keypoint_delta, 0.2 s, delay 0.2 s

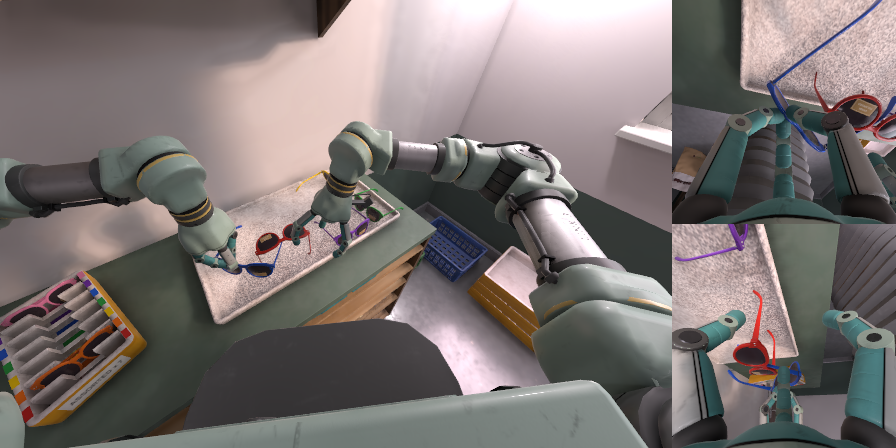R -41 440 334, -32 94 -13, -10 -17 -98, 96, tips 0 -56 147, 48 28 147, -48 28 147. L -237 426 259, 0 100 -1, 19 1 98, 1, tips 0 11 146, 5 -5 145, -7 -5 145. Base. Camera 597, 0 76 65, 100 0 0

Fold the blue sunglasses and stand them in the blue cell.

R500500500500501505500499496t500500500i500500500m500500500 L502499501499501495501501504t500486492i485511489m515510489 B500500500
